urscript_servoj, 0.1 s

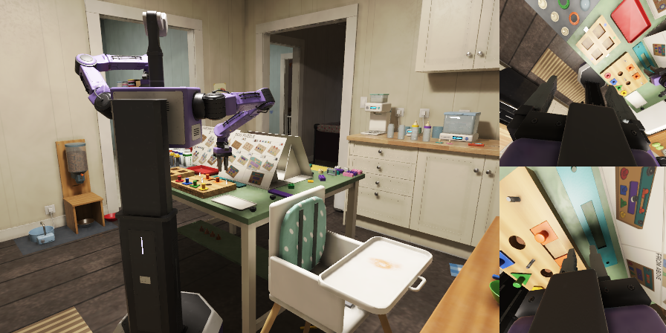R joints 100 41 53 109 -74 -69 44, 445 -169 90, 0 0 -100, 66 -75 0, 27. L joints 151 45 47 97 -14 -113 74, 475 252 461, 0 0 -100, 0 -100 0, 94. Torso joints 836. Base. Camera -1243 -643 504, 96 18 -22, 19 -98 0
servoj([1.7426, 0.7150, 0.9217, 1.9011, -1.2870, -1.2016, 0.7671]) # right
rq_move(182) # right
servoj([2.6380, 0.7826, 0.8208, 1.6945, -0.2397, -1.9726, 1.2948]) # left
rq_move(0) # left
set_torso([0.836])
set_base([0.000, 0.000, 0.0000])

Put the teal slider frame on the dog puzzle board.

servoj([1.6870, 0.6955, 0.9564, 1.8111, -1.2876, -1.1985, 0.5029]) # right
servoj([2.6401, 0.7804, 0.8209, 1.6918, -0.2350, -1.9766, 1.2958]) # left
set_torso([0.835])
set_base([0.000, 0.000, -0.0002])
